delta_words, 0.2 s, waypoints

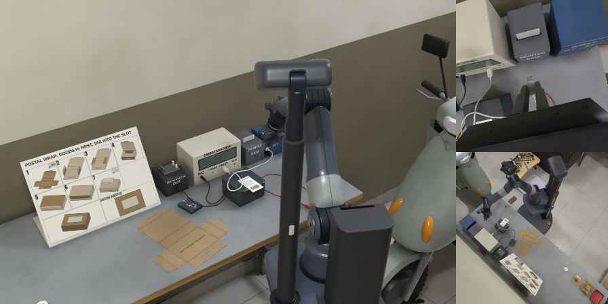R 128 1112 1801, -25 92 30, 78 1 62, 15. Base. Camera 1241, -1 53 85, 100 2 0

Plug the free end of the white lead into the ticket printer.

R right 12 down 54 away 62 cw 5 close 15 B500500500
